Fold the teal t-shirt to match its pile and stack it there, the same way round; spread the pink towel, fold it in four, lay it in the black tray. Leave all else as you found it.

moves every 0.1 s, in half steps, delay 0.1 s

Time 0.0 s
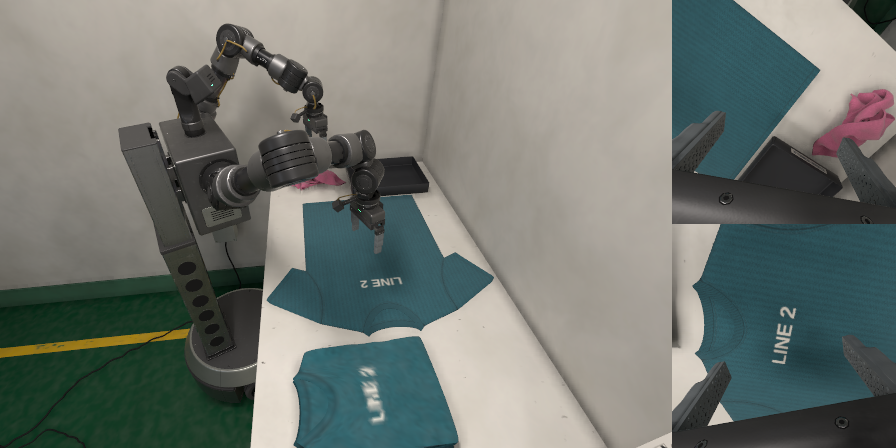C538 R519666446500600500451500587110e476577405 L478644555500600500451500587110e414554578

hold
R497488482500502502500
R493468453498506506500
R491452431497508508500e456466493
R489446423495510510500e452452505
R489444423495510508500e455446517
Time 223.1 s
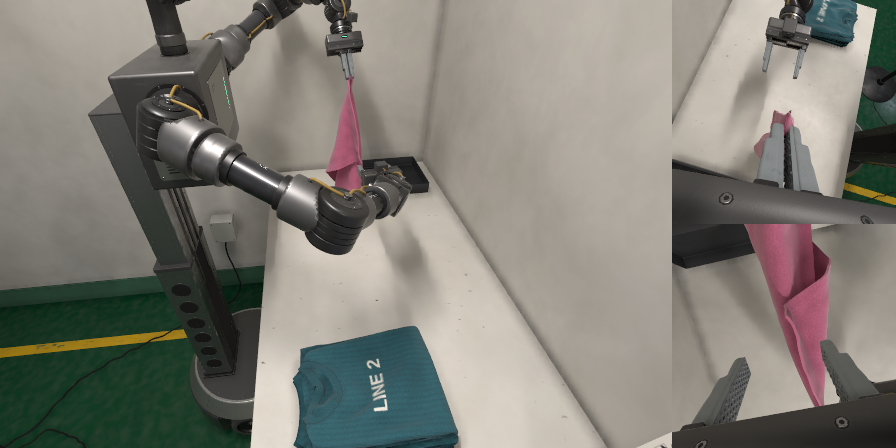C538 R525631495481518597402500480070e499595379 L510575536516582445402505479004e451529615

hold
hold
hold
hold
hold
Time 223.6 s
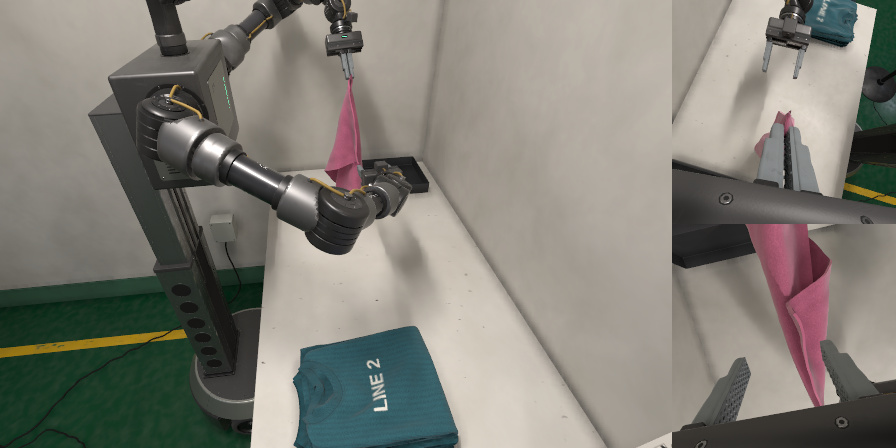C538 R525631495481518597402500480070e499595379 L510575536516582445402505479004e451529615

hold
hold
hold
hold
hold
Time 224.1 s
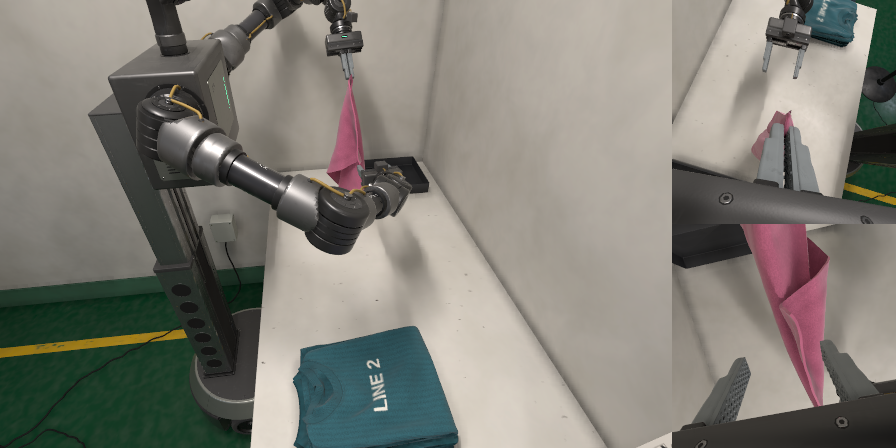C538 R525631495481518597402500480070e499595379 L510575536516582445402505479004e451529615

hold
hold
hold
hold
hold
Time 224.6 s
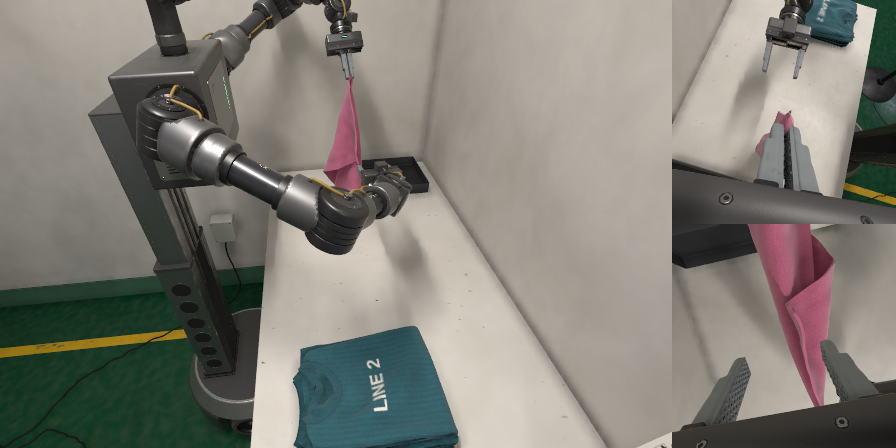C538 R525631495481518597402500480070e499595379 L510575536516582445402505479004e451529615

hold
hold
hold
hold
hold
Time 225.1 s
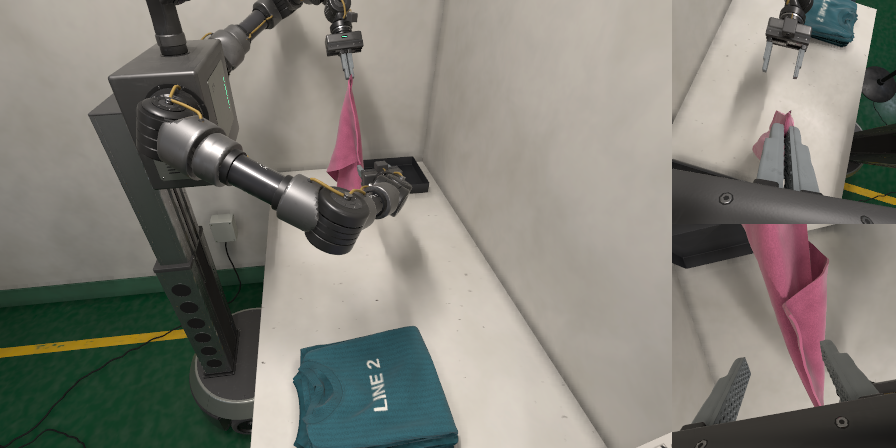C538 R525631495481518597402500480070e499595379 L510575536516582445402505479004e451529615

hold
hold
hold
hold
hold
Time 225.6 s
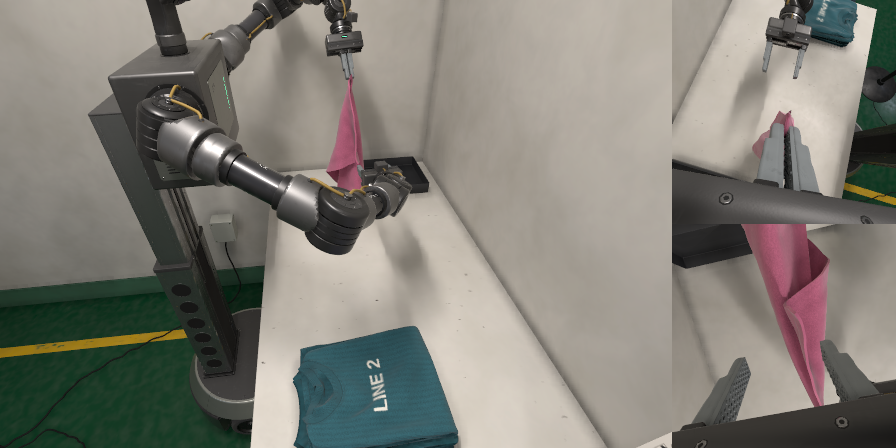C538 R525631495481518597402500480070e499595379 L510575536516582445402505479004e451529615

hold
hold
hold
hold
hold
